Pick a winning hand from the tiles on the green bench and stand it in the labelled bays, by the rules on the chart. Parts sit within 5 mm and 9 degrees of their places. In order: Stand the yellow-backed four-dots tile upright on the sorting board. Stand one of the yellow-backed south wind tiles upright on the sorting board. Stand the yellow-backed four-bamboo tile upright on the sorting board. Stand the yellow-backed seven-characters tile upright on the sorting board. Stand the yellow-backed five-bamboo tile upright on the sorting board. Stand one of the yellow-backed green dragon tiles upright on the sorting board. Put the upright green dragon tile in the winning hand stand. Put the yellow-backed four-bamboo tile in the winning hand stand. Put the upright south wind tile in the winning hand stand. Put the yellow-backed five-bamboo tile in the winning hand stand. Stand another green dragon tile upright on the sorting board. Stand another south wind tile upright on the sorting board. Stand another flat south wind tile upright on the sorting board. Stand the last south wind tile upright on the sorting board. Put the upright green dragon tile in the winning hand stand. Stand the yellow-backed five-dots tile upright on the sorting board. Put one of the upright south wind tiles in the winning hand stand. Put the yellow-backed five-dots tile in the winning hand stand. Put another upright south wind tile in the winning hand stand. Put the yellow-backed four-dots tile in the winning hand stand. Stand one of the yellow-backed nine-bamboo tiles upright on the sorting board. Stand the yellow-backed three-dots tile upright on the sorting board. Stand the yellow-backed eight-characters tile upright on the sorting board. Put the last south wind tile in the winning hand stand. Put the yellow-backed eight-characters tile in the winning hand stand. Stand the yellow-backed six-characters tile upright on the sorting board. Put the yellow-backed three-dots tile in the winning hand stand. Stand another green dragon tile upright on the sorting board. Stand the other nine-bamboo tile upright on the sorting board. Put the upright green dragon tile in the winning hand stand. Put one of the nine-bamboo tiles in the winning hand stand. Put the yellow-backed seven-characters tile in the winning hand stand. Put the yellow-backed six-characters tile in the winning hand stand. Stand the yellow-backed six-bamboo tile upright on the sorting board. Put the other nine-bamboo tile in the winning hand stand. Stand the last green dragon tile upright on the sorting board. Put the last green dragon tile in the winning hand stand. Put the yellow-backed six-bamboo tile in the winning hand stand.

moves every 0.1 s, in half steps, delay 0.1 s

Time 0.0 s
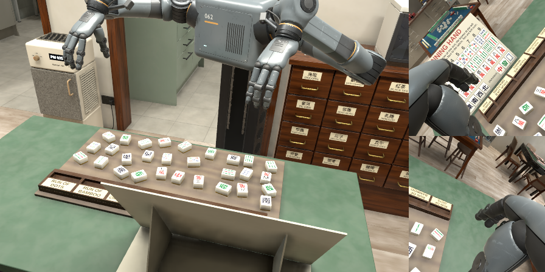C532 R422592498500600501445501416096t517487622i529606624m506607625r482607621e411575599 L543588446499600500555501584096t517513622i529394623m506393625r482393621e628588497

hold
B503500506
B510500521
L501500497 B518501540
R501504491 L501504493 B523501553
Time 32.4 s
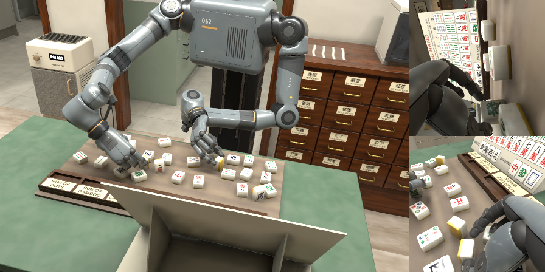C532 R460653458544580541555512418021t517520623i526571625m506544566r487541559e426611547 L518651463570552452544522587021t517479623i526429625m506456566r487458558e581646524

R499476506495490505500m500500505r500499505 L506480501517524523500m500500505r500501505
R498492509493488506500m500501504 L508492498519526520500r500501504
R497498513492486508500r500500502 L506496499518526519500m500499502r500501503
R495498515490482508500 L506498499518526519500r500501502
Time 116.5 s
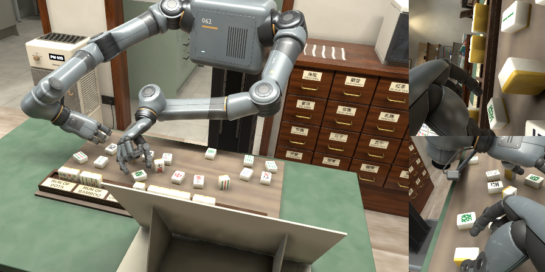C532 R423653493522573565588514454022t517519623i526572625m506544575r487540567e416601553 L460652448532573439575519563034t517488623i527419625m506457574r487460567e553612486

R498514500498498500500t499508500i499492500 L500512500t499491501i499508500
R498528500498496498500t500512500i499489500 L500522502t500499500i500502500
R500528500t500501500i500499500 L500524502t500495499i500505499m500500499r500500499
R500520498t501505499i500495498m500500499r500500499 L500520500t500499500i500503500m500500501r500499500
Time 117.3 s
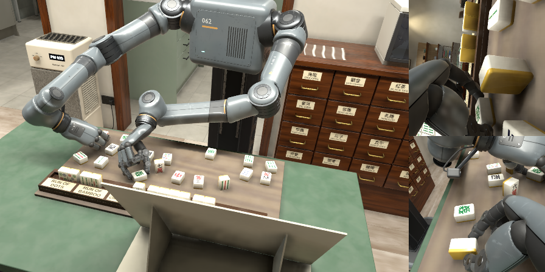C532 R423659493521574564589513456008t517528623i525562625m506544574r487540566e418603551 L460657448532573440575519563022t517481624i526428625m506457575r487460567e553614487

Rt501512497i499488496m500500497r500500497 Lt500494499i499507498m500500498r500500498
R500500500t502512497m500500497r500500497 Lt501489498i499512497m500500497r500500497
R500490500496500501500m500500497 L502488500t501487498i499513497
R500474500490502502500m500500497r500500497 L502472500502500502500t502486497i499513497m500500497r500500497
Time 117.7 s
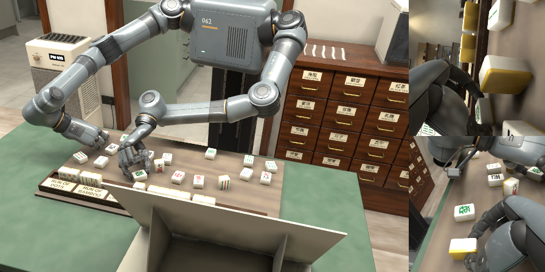C532 R423659493521574564589513456006t516529623i525561625m506544570r487540562e418603551 L460657448532573440575519563020t516480624i526430625m506456573r487460565e553614487

R500456500483506506500 L506456499507498505500m500500497r500500497
R498444500477508507500m500500497r500501497 L510446500510498506500m500500497r500500497
R498438498473510508500 L514450499512498508500m500500497r500500497e519486482
R497440495470514511500 L521464493514496509500
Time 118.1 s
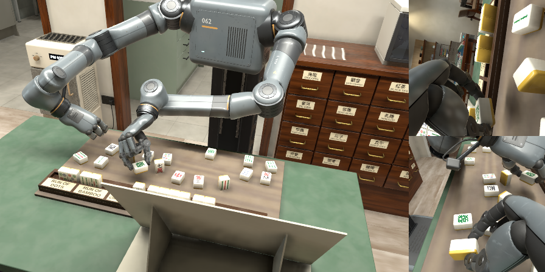C532 R422649492520583552586511450006t516529623i525561625m506544566r487541559e413600560 L461647448530578444574518565020t516480623i526430625m506456570r487460562e555612485

R495452489468514511500t503512497m500501498r500501499 L525480493519494512500m500500497r500500497
R493466487468514511500e481476555 L529492494523496513500
R493480485468516513500e485480554 L537498492526496515500m500500497r500499498
R492490481468518515500e492494547 L543498491529496518500
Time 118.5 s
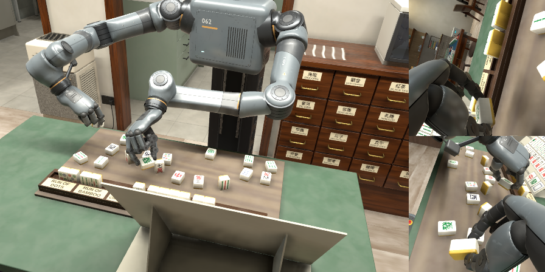C532 R421640489516595527579505439007t516529623i525561625m506545564r487542557e408596573 L467644447523588458571515569020t516480623i526430625m506456566r487459558e562612482

R493496477470518515500e495498544 L547500490531498520500
R491498475472520514500 L551500489531500520500m500499498r500499499
R490498472473520516500 L557498488529502520500
R489498468473520518500 L561498487529504518500
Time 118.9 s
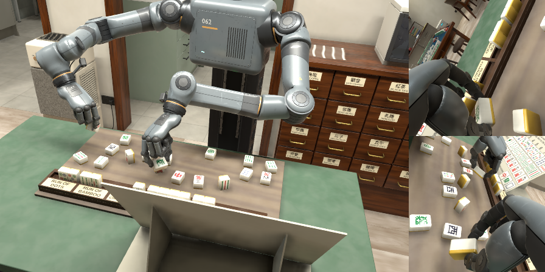C532 R418640482507600504569499428007t516529623i525561625m506545564r487542557e406594583 L477644446509598480568509573020t516480623i526430625m506456564r487458557e576616482

R488498464475522518500 L567500488531506518500
R488500462477524517500 L571502487531508518500
R487500460478526519500 L573502486531508518500e580492517
R487500460480526521500 L573502486530510516500e575486516
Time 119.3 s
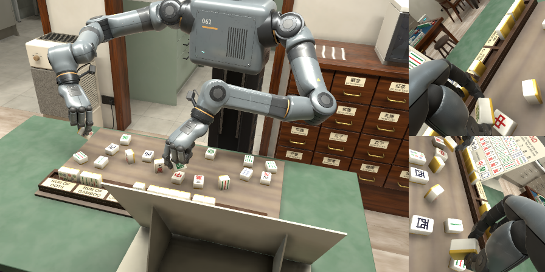C532 R415639474492599486556493417007t516529623i525561625m506545564r487542557e406594587 L492644443495600502571502570020t516479623i526430625m506455563r487458557e594618486

R489500457482526520500 L571502487530512516500e567484516
R488500455482526520500 L571504487530514514500
R486500456484528522500 L570502485529516512500
R488502455486530521500 L570502485529516512500
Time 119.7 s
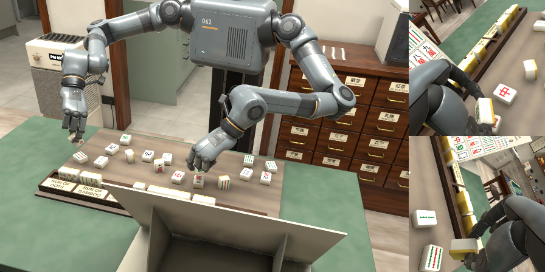C532 R412639464473594477540489409007t516529623i525561625m506545564r487542557e407598586 L507645441485596525578496563020t516479623i526430625m506455563r487458557e609614489

R489502457488530521500 L566504486529518512500
R489502457490532521500 L564504486529520510500
R489502459490532521500 L559504487528522506500t504486498r500499499
R490502463492532520500 L553504489526522505500
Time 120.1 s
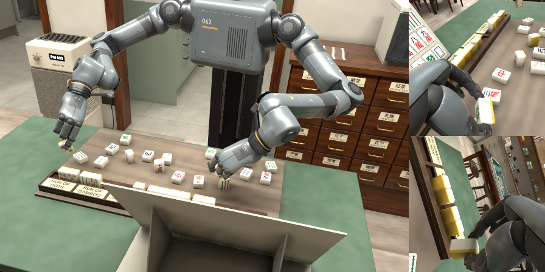C532 R409639454455586477521485403007t516529623i525561625m506545564r487542557e412608578 L522645439482586547586491550020t516479623i526430625m506455563r487458557e615612491

R491504467494534520500 L547504490524520505500
R493502469496536517500 L543502491521520504500
R494502471498536517500 L538502494517518502500
R494502475499534516500t504512497i499488495m500500499r500501499 L531502493515516501500
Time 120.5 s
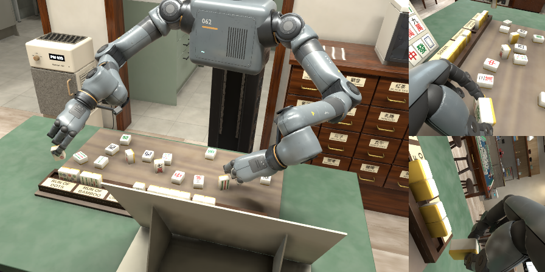C532 R406639447439578488498483402007t516529623i525561625m506545564r487542557e418615566 L532645438487577563593488534020t517480624i526430625m506455563r486457556e612610488

R495508479501534516500 L527510494512514499500t502487498
R498516480501536514500 L524518497510512500500
R498530482501532512500 L520534498508510500500
R499540486500528510500 L516544497506508499500
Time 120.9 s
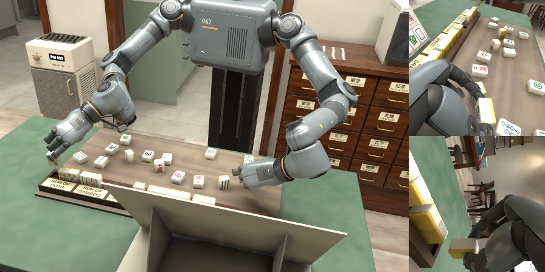C532 R405641443430571505474482405007t518529623i525560624m506545563r486543556e426618553 L538648437493571570596486523020t517480624i526430625m506455563r486457556e608609485

R498534492502520508500 L510536498504504499500
R499520496501510506500 L504522499502502500500
R500508500500504502500 L502510502t502488498i499512497
hold
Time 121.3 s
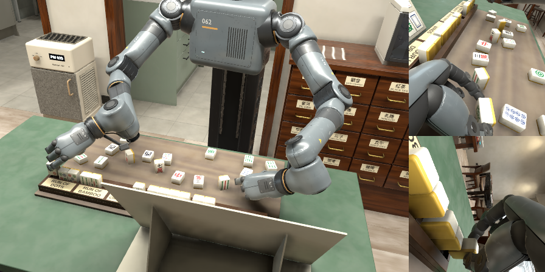C532 R404647442428567515463481409007t518529623i525560624m506545563r486543556e433619546 L540655437495568573597485520020t517480624i526430625m506455563r486457556e604611485

hold
hold
R506502499500504502500 L498506498500502498500
R510506498500506502500 L496512499
R506510499 L498510498500502498500
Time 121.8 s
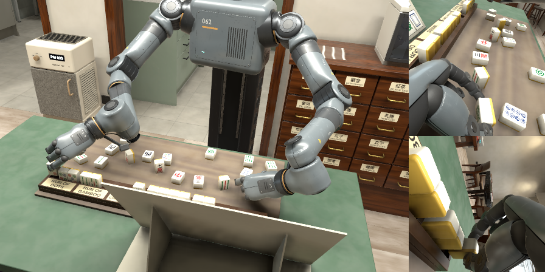C532 R405648442428567516462481410007t518529623i525560624m506545563r486543556e434619545 L540656437496569573597485519020t517480624i526430625m506455563r486457556e603611484

R500514500 L500506500
R500516500
R498514500 L498502500
R498508500 L500504500
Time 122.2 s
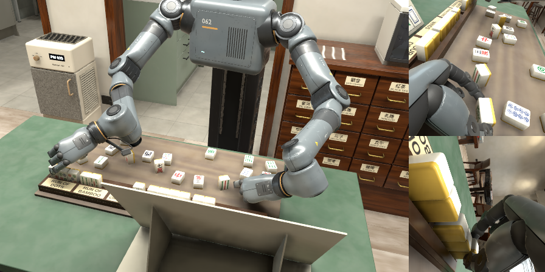C532 R406650441428567517461481410007t518529623i525560624m506545563r486543556e435619544 L540658436498569573597484519020t517480624i526430625m506455563r486457556e602611484

hold
hold
R500502500t501509498i499491497 Lt501490498i499509498
Rt501503499i500497499 L500504500t501497500i500503500
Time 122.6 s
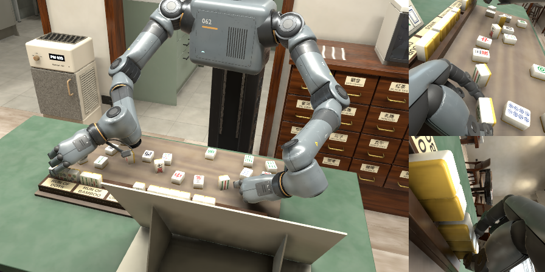C532 R405651442428567517461481410007t518529623i525560624m506545563r486543556e435620544 L540658436497569572597484519021t517480624i526430625m506455563r486457556e602611484

Rt500499500i500501500 Lt500501500i500499500
R500500500t500499500i500501500 L500502500t500501500i500499500
Rt500498500i500502500 Lt500502500i500498500
R500498500t500498500i500502500 L500496502t500502500i500498500
R500488500t501494500i501507500m500500502r500499502 L500484502494498499500t500505500i501494500m500500502r500501502
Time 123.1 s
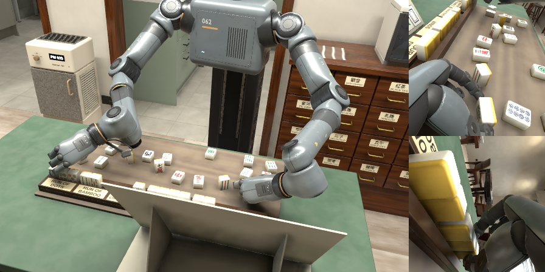C532 R405652442428567517461481410010t517527623i525563624m506545563r486543556e435620544 L540658436498569573597484519024t517482624i526428625m506455563r486457556e602611484

R500476502t500491500i501511500m500500506r500499505 L500474502486496501500t500504500m500500506r500502506
R501472504498502500500i501510500m500498507r500499505 L503468503476492501500m500502507r500503506
R503474503498504498500m500499507r500499505 L501468506467490499500t499500500m500501507r500502506
R503482503500504498500m500500506r500499505 L501478506465488497500m500500506r500501505
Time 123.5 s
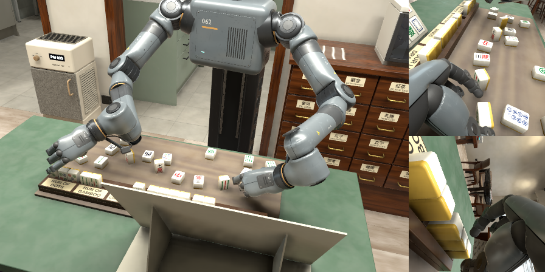C532 R405648442428567517460480410023t517519623i526573624m506544568r487542560e435619544 L540654436495576565596486523030t517486624i526422625m506456568r487459561e609611487

R501494506500504498500r500499504 L502490508465488497500r500500504
R502500508500504498500r500499503 L499496506467486497500
R504500507500506498500i500501500m500500501 L499496506467484497500m500500501e548488535
R504500509499508496500r500500501 L500496508466484495500
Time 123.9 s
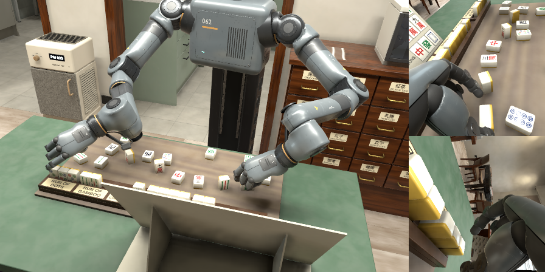C532 R406646443429568519457480412026t517517623i526575624m506544574r487540566e435619544 L540651437492591541593492536030t516486624i526422625m506456574r487460566e621610494

R505498513499508496500 L500498508468484493500
R505500515499508496500 L498500509468482493500
R505500515499508496500 L497500507470480492500
R506500517499510496500 L497500507472480492500
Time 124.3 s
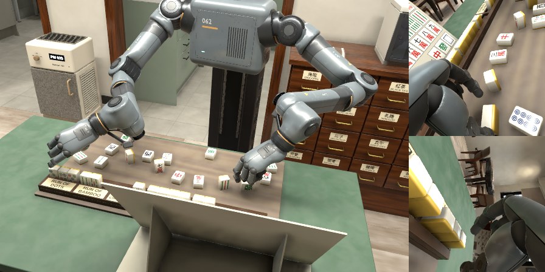C532 R407645446433570522452481415026t517517623i526576624m506544574r487540567e435620544 L540650437493599516587498549030t516486624i526422625m506456575r487460566e630607502

R506500517497512497500 L497498507471480490500
R506498519497512495500 L495498507471478490500
R509498521499512494500 L495500507473476488500
R509500521499512496500 L495500507474476485500
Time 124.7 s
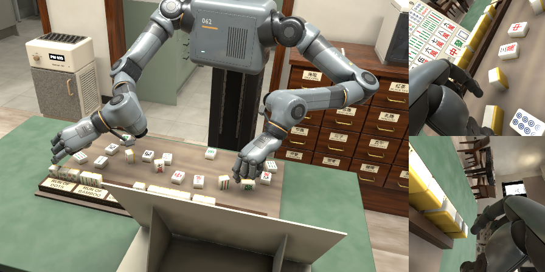C532 R409645450437573526444481419026t517517623i526576624m506544574r487540567e436621545 L539650438500600494578504562030t516486624i526422625m506456575r487460566e633609507

R509500521497512497500e499502504 L495500505477474487500
R507500521497512495500 L495500503477472487500
R507500521499512494500 L495500503478472484500
R509500521499512494500 L495500503482472483500
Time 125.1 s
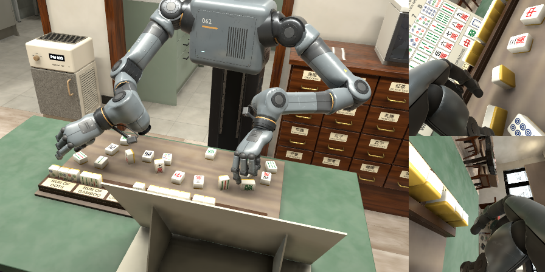C532 R411645455442576530436482425026t517517623i526576624m506544574r487540567e436622546 L539650439513596477565509576030t516486624i526422625m506456575r487460566e629617509

R508498519497510497500 L495500503482470483500
R506500519497510497500 L495502503484470483500
R506500517497510497500 L494502501486468483500
R505498515497508497500 L492500502488468484500
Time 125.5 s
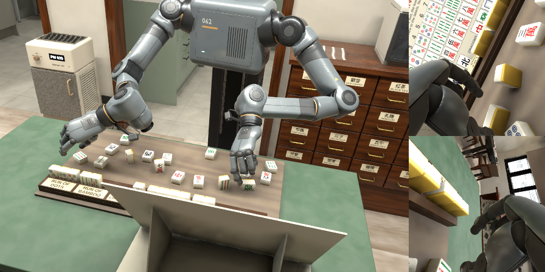C532 R412646459448579533430483431026t517517623i526576624m506544574r487540567e437624548 L538650439531590469547513587030t516486624i526422625m506456575r487460566e619624506

R505500515499508496500 L494500501490468484500
R505500513500508498500 L494500499492466483500
R505500511500506498500 L494502499495466485500
R504506509500506498500 L494502499495466487500
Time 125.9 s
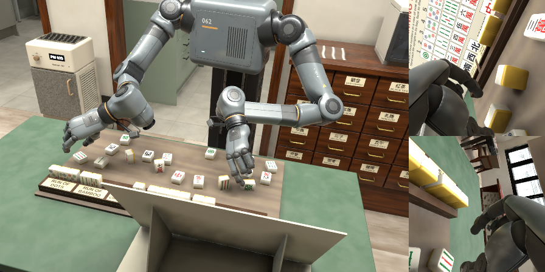C532 R414645463452580535425483436026t517517623i526576624m506544574r487540567e438625548 L537650440549583473525516595030t516486624i526422625m506456575r487460566e606629501

R504512507498506498500 L496500499495466487500
R501524506 L495500495495466487500e420534517
R501532506500502500500 L497500495497466488500e399556555
R501528504 L498502498500468490500e404548560
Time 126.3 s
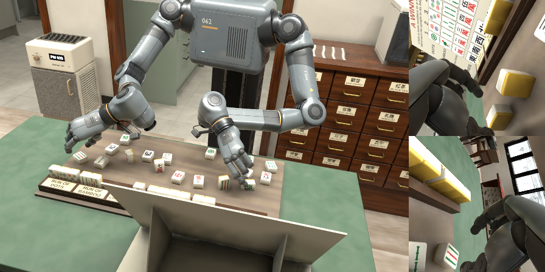C532 R415648464454581536423484439026t517517623i526576624m506544574r487540567e439627550 L537650439562577485501519598030t516486624i526422625m506456575r487460566e591633500

R500516502 L500504500500476492500e425526543
L502504500501488496500
R502502500 L502502500500496498500
hold
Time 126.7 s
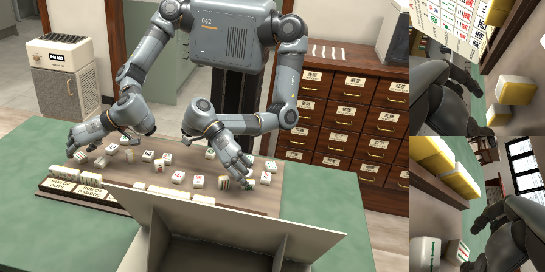C532 R414653465454581536423484439026t517517623i526576624m506544574r487540567e440628550 L537650440568573497484518597030t516486624i526422625m506456575r487460566e575640509

R500500502500500498500
hold
hold
hold
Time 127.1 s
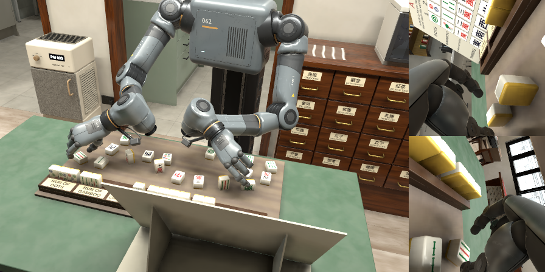C532 R415653465455582536422484439026t517517623i526576624m506544574r487540567e440628551 L537650440568573497484519597030t516486624i526422625m506456575r487460566e575640509

hold
R500512500500502502500t500505500i500496500 L500514500t500494500i499506500
R500524500t500511500i499490500 L500526502500498500500t500488500i499511500
R500524500t500511500i499489500 L502526502t501488500i499512500
R500518500t500501500i500499500 L502520500500498500500t501488500i499512500
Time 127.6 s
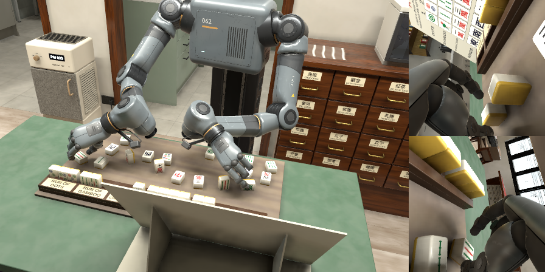C532 R415655465455581537422484440020t517521623i526572624m506544574r487540567e440628551 L537653440568573498484519597022t516481624i526427625m506456575r487460566e575640510

R500510502t501504499i500497499m500500499r500500499 L500512500t500496500i499506500
Rt501509498i499492498m500500497r500500497 Lt500497500i500505500
Rt501513497i499488497 Lt500498499i500504499
R500500500m500500497r500500497 Lt501493498i499508497m500500499r500500499
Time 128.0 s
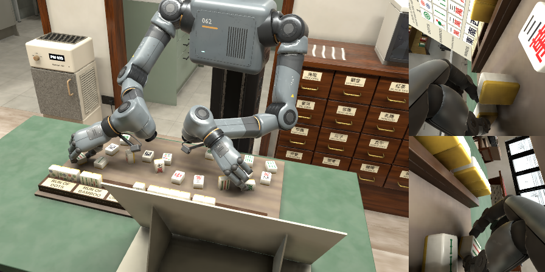C532 R415658465454581537422484439012t517527623i525567624m506544573r487540565e441629551 L537656440568573498483519597009t517472624i525437626m506456575r487460566e575641511

Ri499489497m500500497r500500497 Lt501488496i499512495m500500497r500500497
R500498500m500500497r500500497 Lt502487496i499512495
R500486500497498497500m500500497r500500497 Lt502487496i499512496m500500497r500500497
R500468502494496493500m500500497r500500497 Lm500500497r500500497
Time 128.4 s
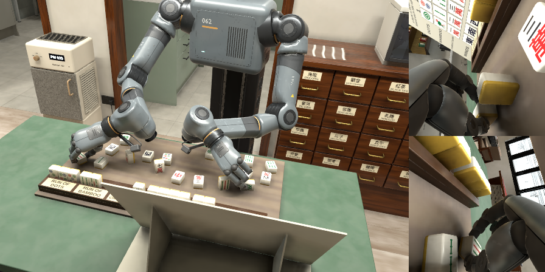C532 R415658465455581537422484440011t516527623i525566624m506544569r487540561e441629551 L537656440568573498483519597006t516470623i525439624m506456572r487460564e575641511

R505450505491494488500 Lm500500497
R512438508486490483500t503511497m500500497r500501498 L500498500t503488497i499513496m500500497r500500497
R521446510483486479500e483504526 L502488500499502506500
R527460511480484476500 L502474502499502515500m500500497r500499497
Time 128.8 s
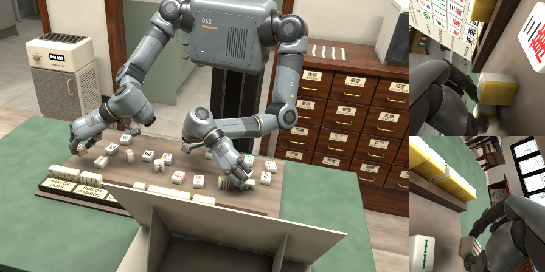C532 R416648466461588528424486437011t516527623i525566624m506544566r487541558e438629554 L537656440568573498483519597006t516470623i525439625m506456569r487460561e575641511

R536478513480484472500m500501498r500501499 L504458499499504525500
R544494515481486471500 L503448493501506533500
R554500515483486471500 L499454488502506536500t504488497m500499498r500499499
R561500515483484471500 L499466484502506536500
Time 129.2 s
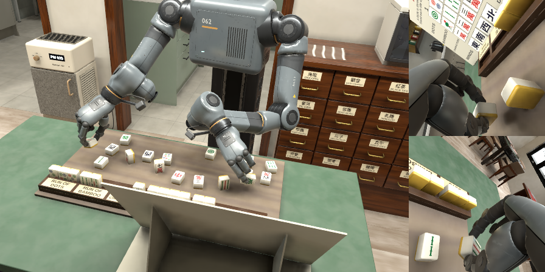C532 R425643468477597511430491429011t516527623i525566624m506545564r487542557e438633562 L537648439554584496483516597006t516470623i525439625m506456566r487459558e577641512

R567502516483484471500 L498482480500506537500
R576502518485484470500 L493494477500506537500
R582502521487484470500 L492498473502506536500e514500499
R586502520487484468500 L491498469502506536500e521496491
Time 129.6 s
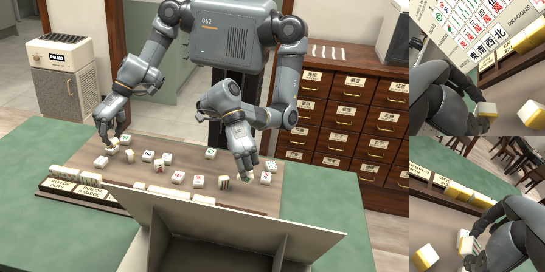C532 R440643471499600497438497422011t516527623i525566624m506545563r487542557e444639570 L535644435528596495484510598007t517470623i525439625m506455564r487458557e576643514

R588504520489484468500 L488500464502506536500e507498496
R588504520489484468500 L486500462502506536500e509496494
R588504518489484468500 L485500460504506536500e517494486
R586504518490484465500 L487500460504508536500e510496490
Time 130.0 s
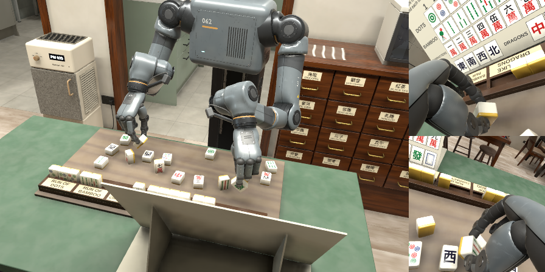C532 R461644475524596489448503415011t516527623i525566624m506545563r487542557e453645578 L531644427500600497486503599007t517470623i525439625m506455564r487458557e579642512

R580504517492484465500 L487502460504508536500
R573504515493484467500 L486502462504506538500
R564506513495482466500e524506525 L486502466504506538500e501498496
R555508510495482466500e506502525 L489504470506506536500e521494491
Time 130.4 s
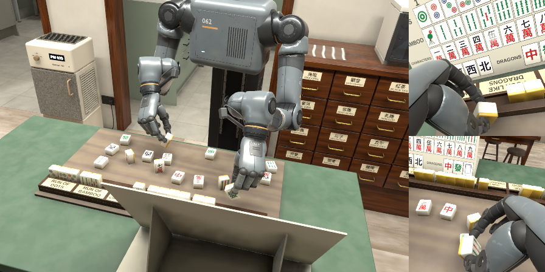C532 R480644479549586487460509409011t516527623i525566624m506545563r487542557e462648585 L527645418472596501492496600007t517470623i525439625m506455564r487458557e579641511

R547512508497484466500e503500524 L494508473506506536500e517496494
R538520506499484466500e499498523 L495510477506506538500e504500501
R529534504497486468500e499500525 L496514482508506537500
R521544504498488474500 L497516484508506535500
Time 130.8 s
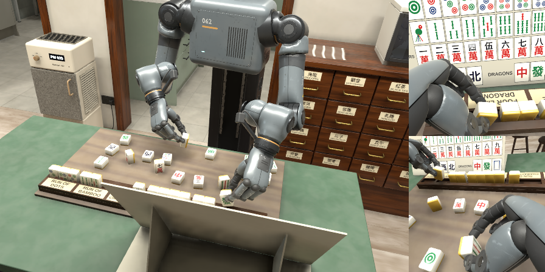C532 R491647481571570493476515404011t516527623i525566624m506545563r487542557e463648590 L525645412447584508499490600007t517470623i525439625m506455564r487458557e582640510

R513538503500492482500 L500514490506506529500
R509524502500496490500 L501510494505504523500
R504510501501498496500 L502506498503502514500
R500502502500498498500 L500500500
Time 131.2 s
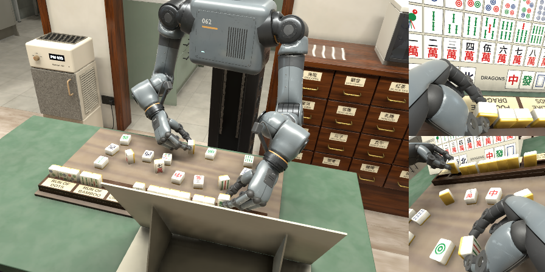C532 R495654482581559498484518403011t516527623i525566624m506545563r487542557e464648593 L524648410430570515506485599007t517470623i525439625m506455564r487458557e581641510

hold
hold
R500506502498506500500 L495504503500496502500
R501512504494508499500 L491510506499492504500e507506513
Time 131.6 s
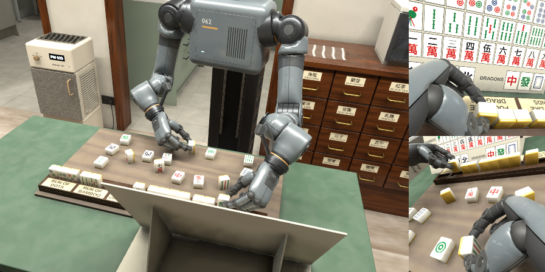C532 R495654482582558498485517403011t516527623i525566624m506545563r487542557e464648593 L523648410429568515506485599007t517470623i525439625m506455564r487458557e581641511

R501510504 L493514506e517504511
R500504500498502500500t504511498r500501499 L498516502500498500500e515500503
R500504498 L496516501e507500503
R500506500 L496516501
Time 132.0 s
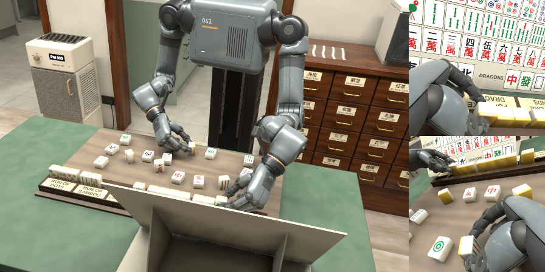C532 R496656482582558493482515403012t517527623i525566624m506545563r486542557e466648597 L522651411427567512503486599007t517470623i525439625m506455564r487458557e583642513

hold
hold
hold
R500506500t501509498i499492498 L500502500t502491498i499510497m500500499r500499499
Rt500503499i500497499 Lt501497499i500503499r500499500
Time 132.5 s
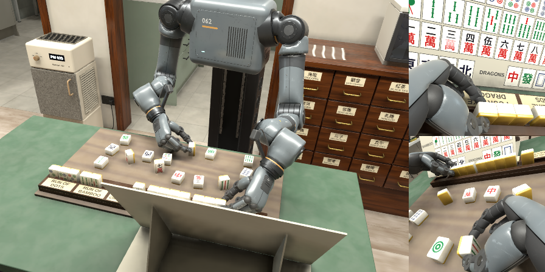C532 R496656482582557493481514403012t518527623i525566624m506545563r486543556e466648597 L522653411427567512503486599007t517470623i525439625m506455564r487458557e584642513

Rt500499500i500501500 Lt500501500i500499500m500500501r500501500
R500504500t500499500i500501500 Lt500501500i500499500m500500501r500501501
Rt500498500i500502500 L500500500t500502500i500499500
R500496500t500498500i500502500 L500496500t500503500i500498500
R500480500501498506500t500497500i500504500 L500482500499496496500t500506500i500493499m500500501r500500501
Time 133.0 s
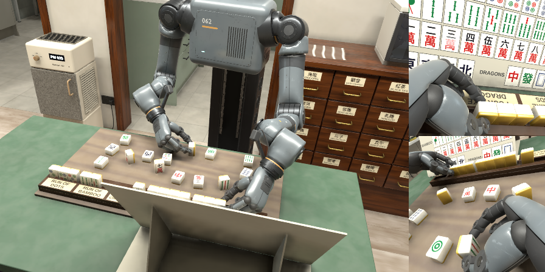C532 R496657482581558493481515403015t518525623i525568624m506545563r486543556e466648597 L522653411427567512503485599010t516472623i525437625m506455565r487458557e584642513

R500464498501494512500t500496500i500503500m500500502r500499502 L499466504498490490500t500507500i501491499m500501505r500501505
R491458486500490520500m500499506r500499505 L498460519499482484500i501493500m500500506r500502506
R478458472500486529500t499498500m500498507r500499505 L499462535497476478500m500500506r500501506
R464472457501486531500i500501501m500499507r500499505 L501474553498474474500m500500505r500500504e515510523
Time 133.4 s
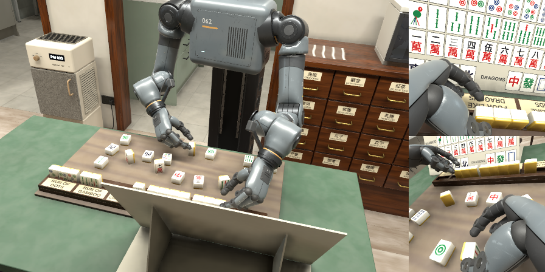C532 R495651481576565497484513402020t518521623i526571624m506545565r487542558e462648592 L522647412431572506494486599020t516479623i526429625m506456569r487459562e582642514

R453488443499486531500m500500506r500499505 L503488569500474473500m500501504r500500503e525512529
R444494432497484531500r500499504 L505500581501474475500e513514540
R440498431497484531500r500499503 L504506583503474477500e503514540
R448502440497486531500r500499502 L502514573505474474500e506508525
